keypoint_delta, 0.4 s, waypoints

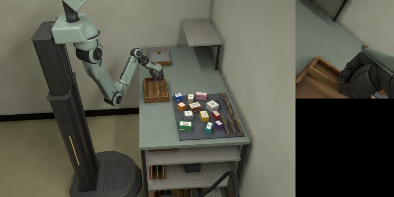R 9 1088 1639, 3 100 -3, 100 -3 2, 0, tips 19 47 148, 31 64 150, 8 65 149, -14 52 68. Base. Camera 1178, -3 61 79, 100 5 0

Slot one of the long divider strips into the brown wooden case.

R501502500498500500498500500t502514495i498492497m499495498r500500500 B500500500
